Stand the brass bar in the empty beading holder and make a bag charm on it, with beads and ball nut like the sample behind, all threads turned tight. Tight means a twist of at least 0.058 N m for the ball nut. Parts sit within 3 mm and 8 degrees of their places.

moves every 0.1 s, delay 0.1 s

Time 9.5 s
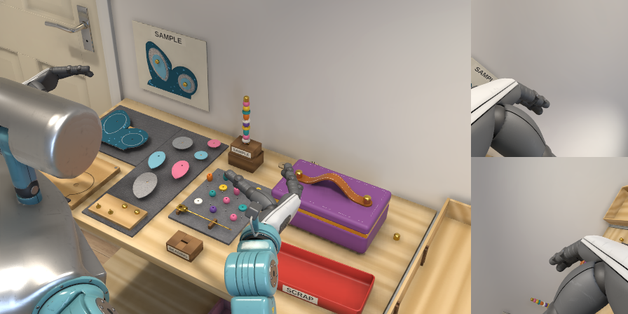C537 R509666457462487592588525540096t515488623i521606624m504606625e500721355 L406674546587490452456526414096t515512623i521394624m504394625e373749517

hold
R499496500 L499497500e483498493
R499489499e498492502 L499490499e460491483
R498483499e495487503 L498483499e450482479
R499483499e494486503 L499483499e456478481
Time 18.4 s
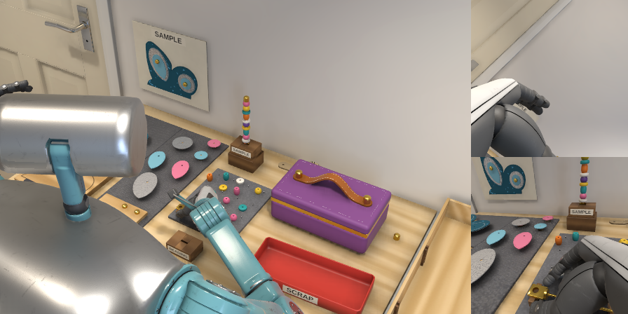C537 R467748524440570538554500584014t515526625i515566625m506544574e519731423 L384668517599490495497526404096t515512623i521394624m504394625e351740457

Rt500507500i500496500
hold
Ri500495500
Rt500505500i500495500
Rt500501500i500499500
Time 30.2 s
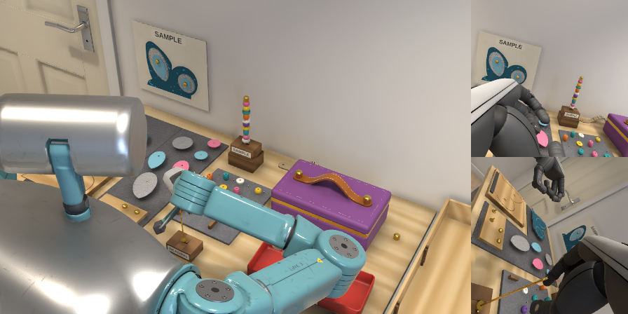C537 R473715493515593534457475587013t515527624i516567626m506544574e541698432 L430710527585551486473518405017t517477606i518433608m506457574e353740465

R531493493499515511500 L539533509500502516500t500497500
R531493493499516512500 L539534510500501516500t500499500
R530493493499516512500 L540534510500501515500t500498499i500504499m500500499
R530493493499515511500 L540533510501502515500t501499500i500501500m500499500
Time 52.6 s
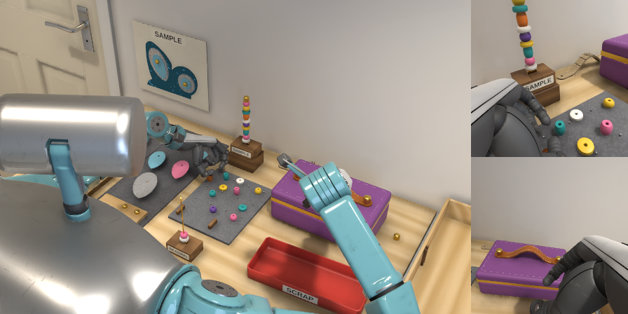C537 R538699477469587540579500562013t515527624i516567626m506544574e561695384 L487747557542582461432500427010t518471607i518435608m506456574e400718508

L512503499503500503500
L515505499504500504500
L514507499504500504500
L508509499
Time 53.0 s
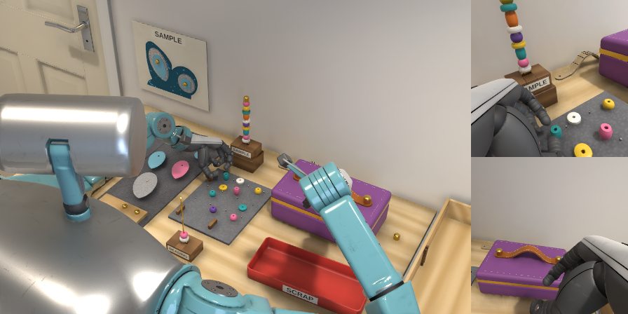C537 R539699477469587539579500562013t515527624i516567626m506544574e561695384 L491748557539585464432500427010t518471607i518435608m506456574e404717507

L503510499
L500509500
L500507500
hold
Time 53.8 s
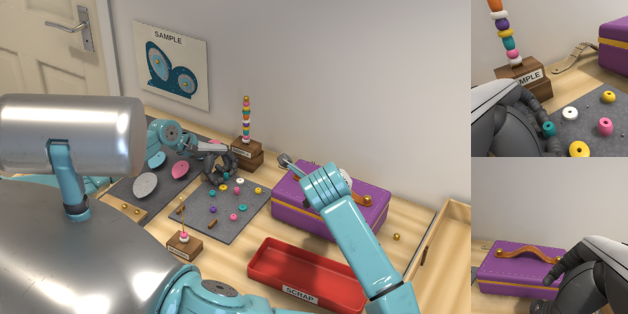C537 R538699477469587540579500562013t515527624i516567626m506544574e561695384 L493753557537586466432500427010t518471607i518435608m506456574e406717506

Li500505500
Li501505500
Lt500501499i500502499
L500500500500500501500t500500498i500502498m500500497
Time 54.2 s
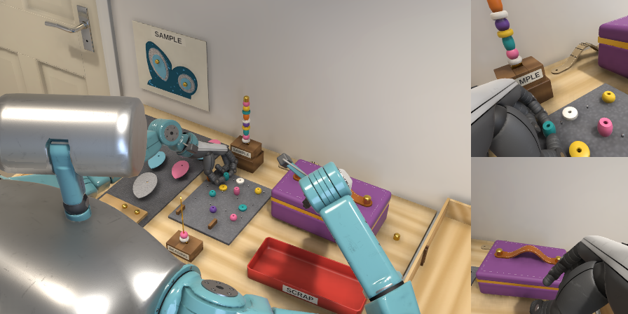C537 R538699477469587540579500562013t515527624i516567626m506544574e561695384 L493753557537586466432501427004t518467607i518440608m506456574e406717506

hold
Lt500497499i500503499m500500497
Lm500500497
Lm500500497
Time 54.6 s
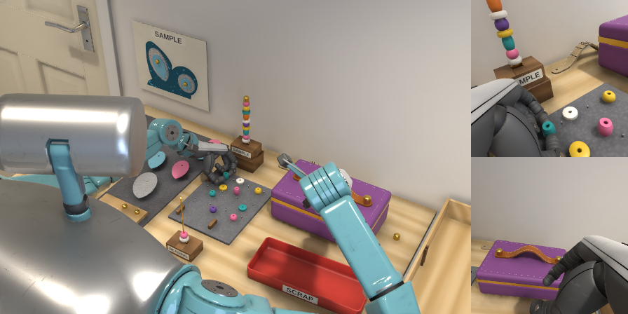C537 R538699477469587539579500562013t515527624i516567626m506544574e561695384 L493753557536587466432500427004t518467606i518441607m506456571e406717507

Lm500500497
L500498500m500500497
L500495500
L500489500
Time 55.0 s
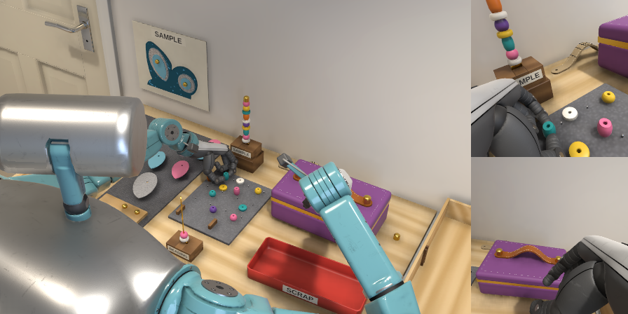C537 R538699477469587539579500562013t515527624i516567626m506544574e561695384 L493753556536587466432500427003t517467606i518441608m507456567e406717507

L500482500
L498477496
L494474489500501500500
L489475478500503500500
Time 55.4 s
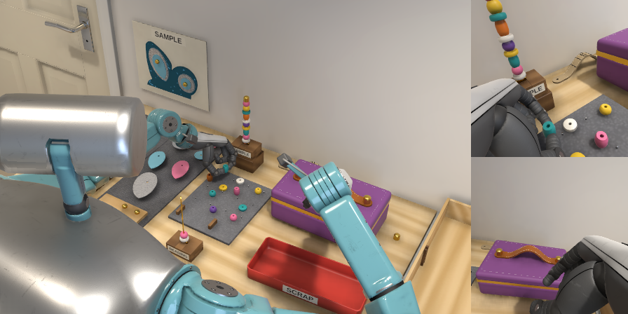C537 R539699477469587540579500562013t515527624i516567626m506544574e561695384 L493745555536587466432500427003t517467606i518441608m507456566e405716508

L485477468500504500500
L482478461499505500500
L481478459499506500500
L481478459499506500500
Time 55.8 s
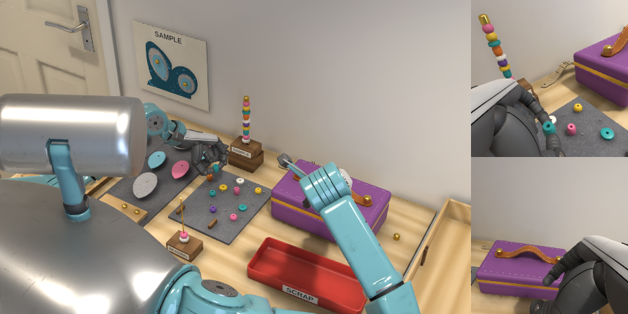C537 R538699477469587540579500562013t515527624i516567626m506544574e561695384 L486735541535587464428500431003t517467606i518441608m507456566e396720507

L481478459499505500500
L481478459499505500500
L481478459499506500500
L481478460500506500500
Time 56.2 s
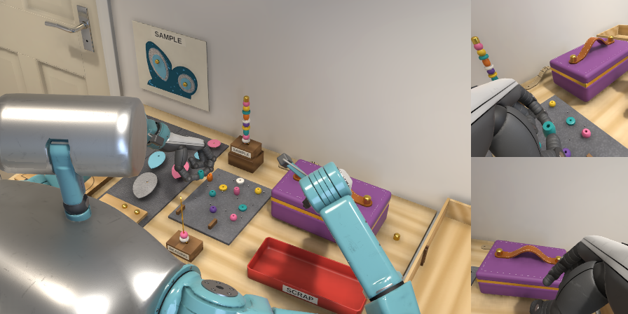C537 R538699477469587540579500562013t515527624i516567626m506544574e561695384 L478725524532587462423500436003t517467606i518441608m507456566e387723505

L481478459500506500500
L482479461499505500500
L484481465499505500500
L487485472499504500500
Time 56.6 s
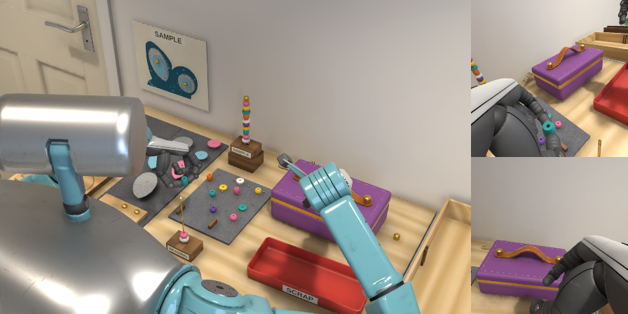C537 R538699477469587540579500562013t515527624i516567626m506544574e561695384 L470716507530587460419501442003t517467606i518441608m507456566e382723505

L491489480499503500500
L495493488499502501500
L498497496
hold
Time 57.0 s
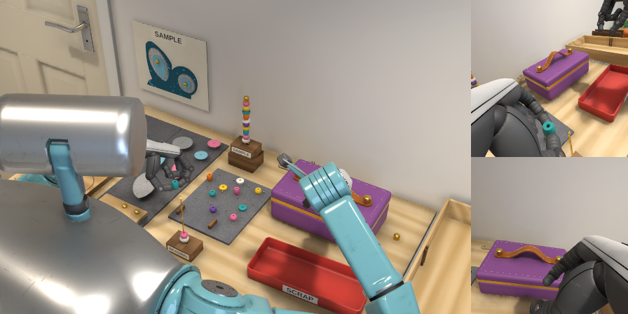C537 R538699477469587539579500562013t515527624i516567626m506544574e561695384 L466712499528587459416500445003t517467606i518441608m507456566e381723505

hold
L500500500
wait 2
L503500495500500499500
L506500491
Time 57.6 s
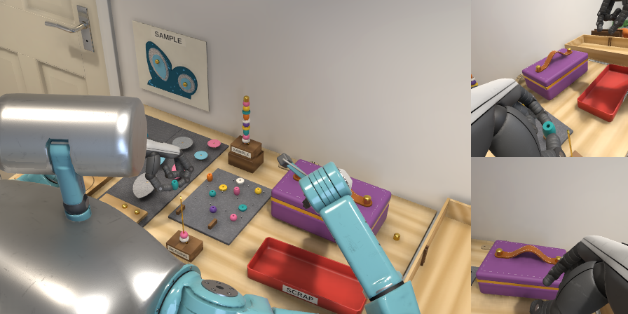C537 R538699477469587540579500562013t515527624i516567626m506544574e561695384 L466712499527587458416500445003t517467606i518441608m507456566e381722505

L507501490500500499500
L506501491500500499500
L504502493
L503502496
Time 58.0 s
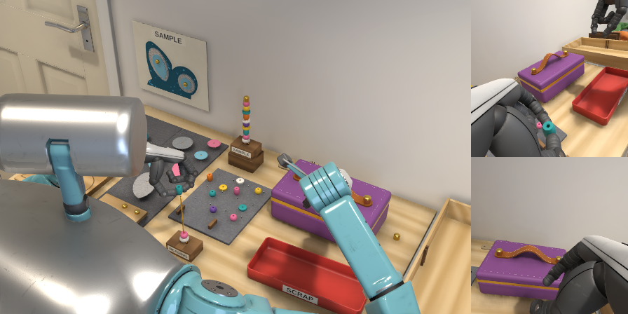C537 R538699477469587539579500562013t515527624i516567626m506544574e561695384 L469712495529586458416501445003t517467606i518441608m507456566e383724505

hold
L500502499
L500503499
L500503500
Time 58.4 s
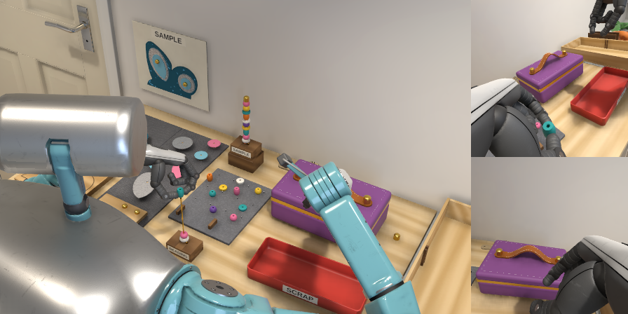C537 R538699477469587540579500562013t515527624i516567626m506544574e561695384 L469713494529586458416501445003t517467606i518441608m507456566e383724504

L500504500
L500506500
L500509500
L500512501
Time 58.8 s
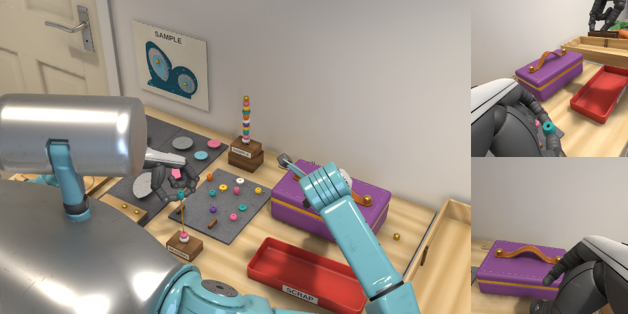C537 R538699477469587539579500562013t515527624i516567626m506544574e561695384 L469715494529586458416501445003t517467606i518441608m507456566e383725503

L500516500
L500519500
L500523500
L500525500
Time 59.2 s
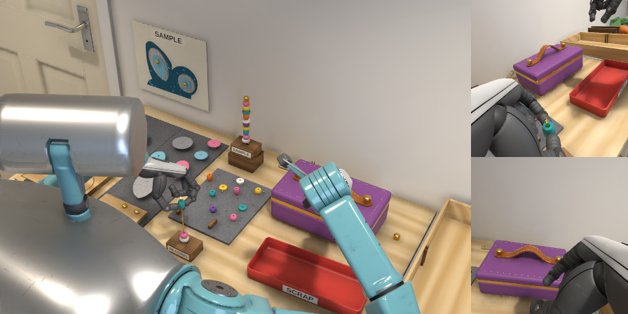C537 R538699477469587539579500562013t515527624i516567626m506544574e561695384 L469723494529586458416501445003t517467606i518441608m507456566e379728500

L500526500
L500526500
L500524500t501498499
L500521500
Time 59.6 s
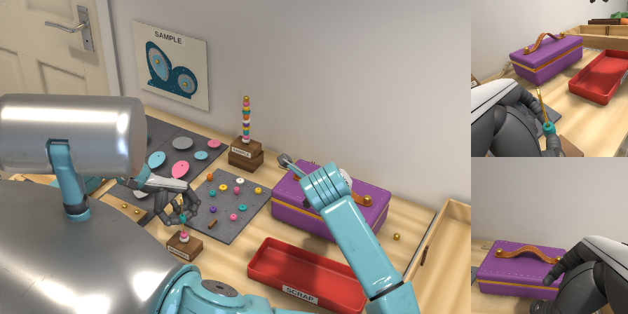C537 R538699477469587539579500562013t515527624i516567626m506544574e561695384 L469734494529586458416501445003t518467606i518441608m507456566e374732495

L500517500
L500512500
L500507500t500499500i500501500
Lt500501500i500499500
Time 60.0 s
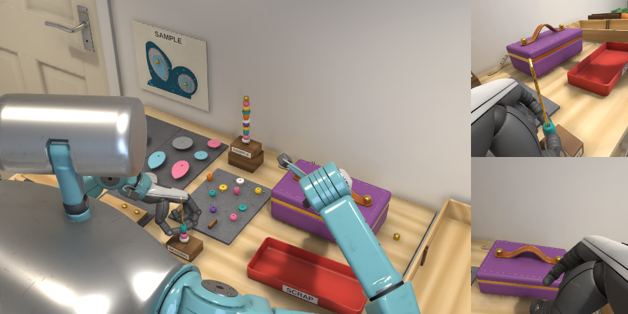C537 R538699477469587539579500562013t515527624i516567626m506544574e561695384 L469740494529586458416501445003t518467606i518441608m507456566e372734491

L500501500t500502500
Lt500502500i500498500
Lt500503500i500497500
Lt499506501i499493500m500500501
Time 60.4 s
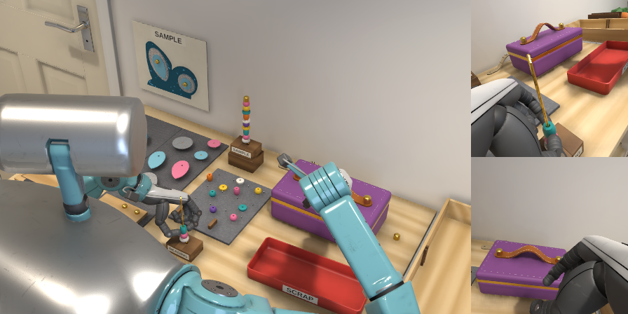C537 R538699477469587540579500562013t515527624i516567626m506544574e561695384 L469741494529586458416501445006t518469606i518439608m507456566e371734491

Lt499504500m500500504
Lm500500506
Li500499499m500500506
L496499505
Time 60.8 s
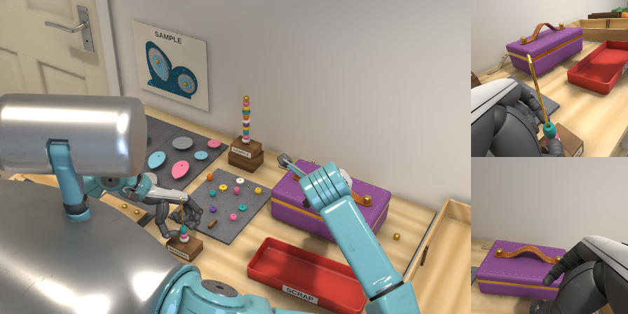C537 R538699477469587539579500562013t515527624i516567626m506544574e561695384 L469741494529586458416501445014t517473607i517433608m507456571e371734491

L492497512
L491497521500498500500m500500501
L493498528501495501500
L500501533501490501500
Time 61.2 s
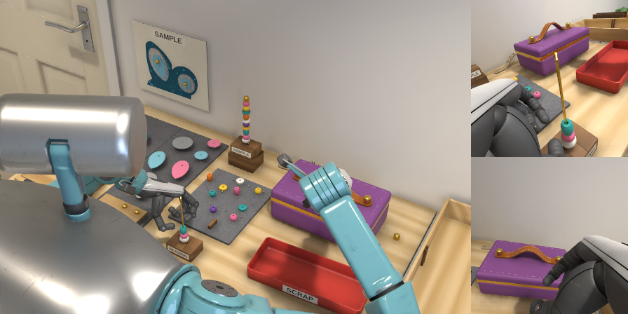C537 R538699477469587540579500562013t515527624i516567626m506544574e561695384 L467740501530586459417501444014t517473606i517433607m506456574e369732492

L509505536501485502500
L515506537501483503500
L518506537502482503500
L518506537502482502500
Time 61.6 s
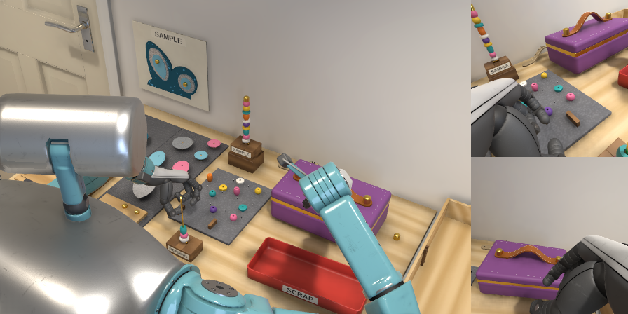C537 R538699477469587539579500562013t515527624i516567626m506544574e561695384 L471742517534588467431499427013t517473606i517433607m506457574e373732495

L517507536502481502500
L517507536502481502500
L517506537502482502500
L517506536502482502500
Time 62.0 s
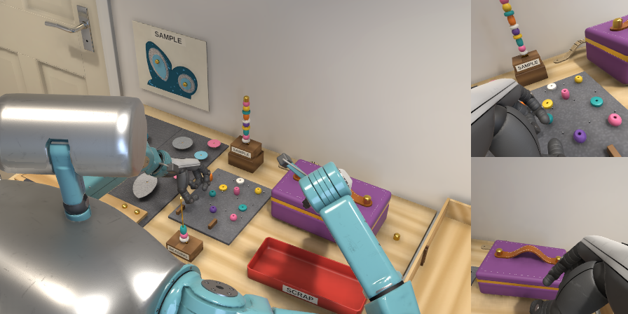C537 R538699477469587539579500562013t515527624i516567626m506544574e561695384 L478745533539590479453499412014t517473606i517433607m506457574e384732496

L516506534502483502500
L513505528502486502500
L510503520501490502500
L506502511501494501500
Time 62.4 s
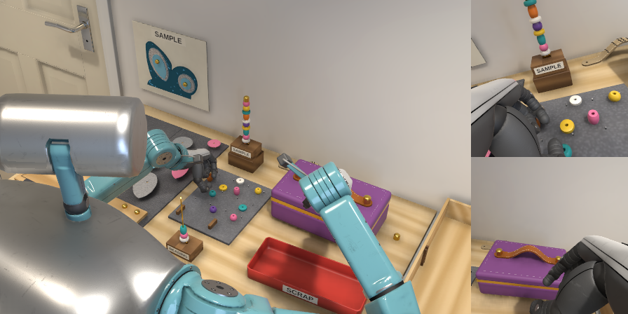C537 R539699477469587539579500562013t515527624i516567626m506544574e561695384 L485747546540591489474500403014t517473606i517433607m506457574e396730498

L502501504
hold
hold
L500500500
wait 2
L506502499499500497500
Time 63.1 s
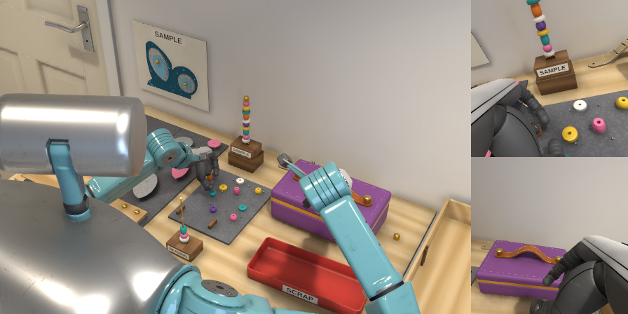C537 R538699477469587540579500562013t515527624i516567626m506544574e561695384 L486747548540591491477500403014t517473606i517433607m506457574e399729498

L511504498499500495500
L512507497499500495500
L509509498499499496500
L505511499
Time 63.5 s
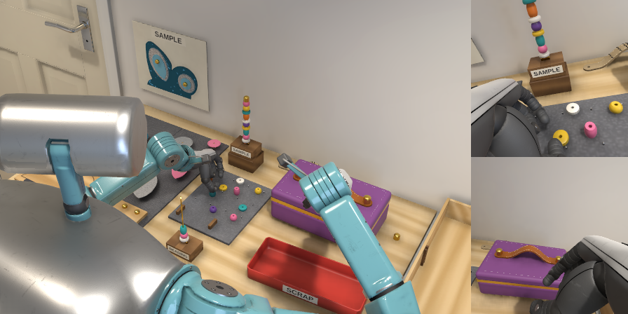C537 R539699477469587539579500562013t515527624i516567626m506544574e561695384 L489749548544589490477500403014t517473606i517433607m506457574e400730496

L502512499
L500510500
L500507500
L500504500
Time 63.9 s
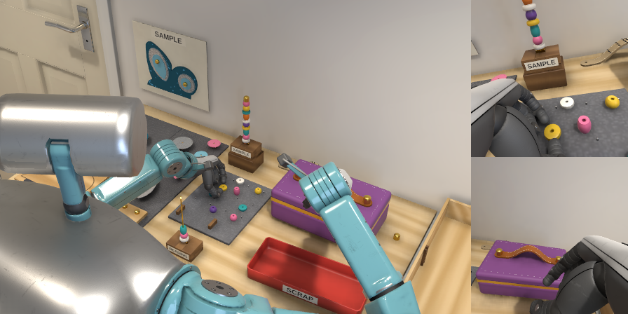C537 R538699477469587539579500562013t515527624i516567626m506544574e561695384 L491753547546588489478500402014t517473606i517433607m506457574e401731495

hold
hold
Li501504500
hold
Li500504500
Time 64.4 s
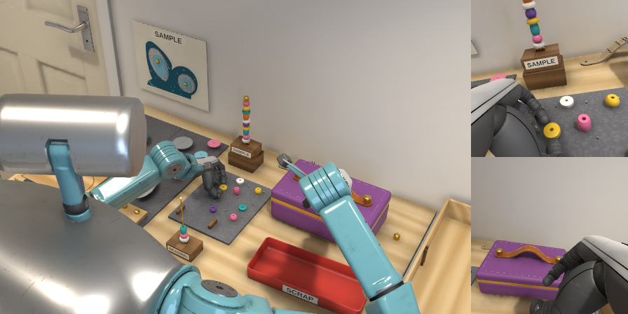C537 R538699477469587540579500562013t515527624i516567626m506544574e561695384 L491754547546588490478500402013t518473606i518435607m506457574e400731494

Li500504500
Li500504500
Li501504500
Li500500501
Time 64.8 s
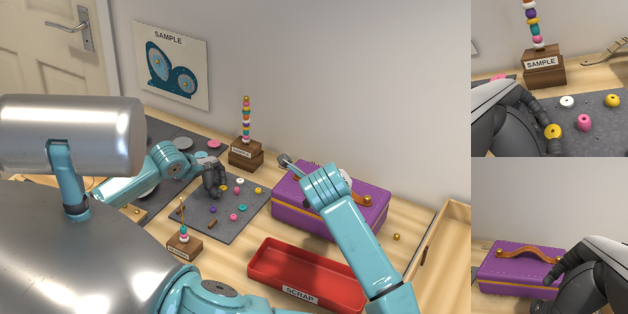C537 R538699477469587540579500562013t515527624i516567626m506544574e561695384 L491754547546588490478500402011t518473606i518439608m507457574e401731494

Lt500497499i500501499m500500499
Lt500496499i500502498m500500497
hold
Lm500500497
